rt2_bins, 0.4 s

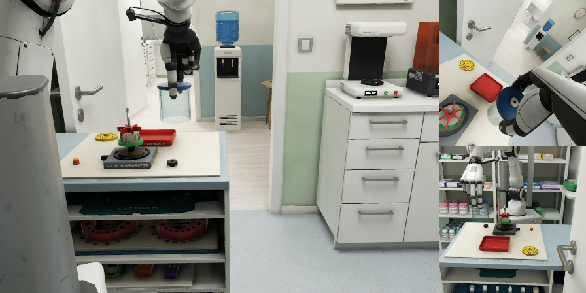R 569 -354 204, -1 2 -100, 96 -27 -2, 85, tips 22 12 177, 34 119 178, 9 118 178, -14 61 79, -31 60 72. Base. Camera -517 -143 397, 90 -29 -32, -31 -95 -1

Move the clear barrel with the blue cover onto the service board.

0 138 85 77 128 128 128 124 128 128 128 128 128 128 128 128 128 128 128 128 128 128 128 128 128 128
